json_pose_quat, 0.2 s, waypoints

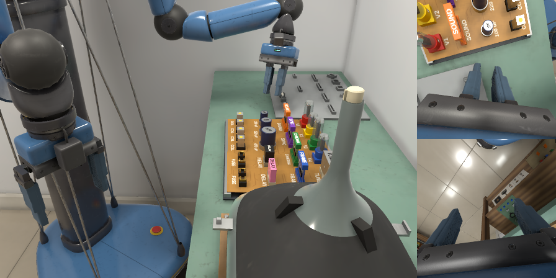R 357 -301 862, 0 0 -100, 14 99 0, 94. L 418 325 832, 3 -36 -93, -100 -8 0, 23. Base. Camera 782 -547 1221, -48 72 -51, 84 55 -2
{"right": {"position": [0.357, -0.301, 0.862], "rotation": [0.000, -0.072, -0.997, -0.002], "gripper": 0.094}, "left": {"position": [0.418, 0.325, 0.832], "rotation": [0.124, 0.724, -0.666, 0.133], "gripper": 0.023}, "base": [0.000, 0.000, 0.000]}

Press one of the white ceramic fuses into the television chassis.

{"left": {"position": [0.438, 0.368, 0.817], "rotation": [0.152, 0.811, -0.509, 0.245]}, "base": [0.000, -0.001, 0.000]}
